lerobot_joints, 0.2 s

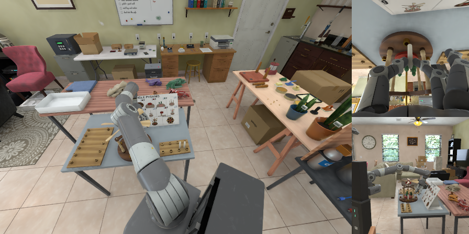R joints 23 75 -43 43 -2 128 53, 582 -348 124, -29 39 -87, -86 -50 6, 7, tips 0 -16 175, 30 94 176, 0 14 178, -30 95 176. Torso joints 751. Base. Head -61 44. Camera -20 85 864, 35 -62 -70, -87 -49 0
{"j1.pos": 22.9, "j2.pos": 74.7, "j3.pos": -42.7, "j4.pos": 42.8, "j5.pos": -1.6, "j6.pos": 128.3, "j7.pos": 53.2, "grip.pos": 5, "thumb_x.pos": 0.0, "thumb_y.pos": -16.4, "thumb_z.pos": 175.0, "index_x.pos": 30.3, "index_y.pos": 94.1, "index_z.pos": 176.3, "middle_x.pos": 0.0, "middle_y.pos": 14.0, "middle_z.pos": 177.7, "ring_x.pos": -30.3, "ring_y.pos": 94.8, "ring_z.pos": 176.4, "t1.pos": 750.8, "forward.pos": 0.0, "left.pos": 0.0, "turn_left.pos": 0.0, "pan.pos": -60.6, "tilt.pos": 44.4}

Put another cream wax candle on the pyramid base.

{"j1.pos": 21.8, "j2.pos": 74.8, "j3.pos": -42.7, "j4.pos": 43.5, "j5.pos": -0.3, "j6.pos": 127.1, "j7.pos": 54.5, "grip.pos": 0, "thumb_x.pos": 0.0, "thumb_y.pos": 6.8, "thumb_z.pos": 163.4, "index_x.pos": 30.3, "index_y.pos": 95.0, "index_z.pos": 176.1, "middle_x.pos": 0.0, "middle_y.pos": -22.4, "middle_z.pos": 156.7, "ring_x.pos": -30.3, "ring_y.pos": 94.7, "ring_z.pos": 176.5, "t1.pos": 750.9, "forward.pos": -0.2, "left.pos": 0.0, "turn_left.pos": 0.0, "pan.pos": -60.6, "tilt.pos": 44.4}
